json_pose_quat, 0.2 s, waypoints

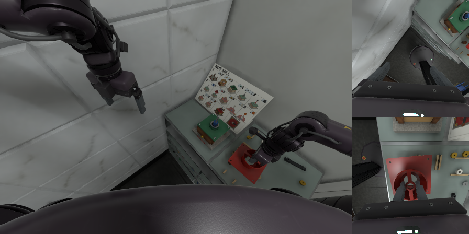R 282 -377 164, 0 0 -100, 64 -77 0, 27. L 394 147 440, 0 0 -100, -34 -94 0, 110. Base. Camera 127 -6 743, 58 -2 -82, -4 -100 0
{"right": {"position": [0.282, -0.377, 0.164], "rotation": [0.001, -0.940, -0.342, 0.002], "gripper": 0.027}, "left": {"position": [0.394, 0.147, 0.440], "rotation": [0.001, -0.985, 0.173, 0.002], "gripper": 0.110}, "base": [0.000, 0.000, 0.000]}

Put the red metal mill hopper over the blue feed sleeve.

{"right": {"position": [0.323, -0.348, 0.194], "rotation": [0.002, -0.931, -0.364, 0.001], "gripper": 0.000}, "left": {"position": [0.394, 0.148, 0.440], "rotation": [0.001, -0.986, 0.168, 0.001]}, "base": [0.000, -0.001, 0.000]}
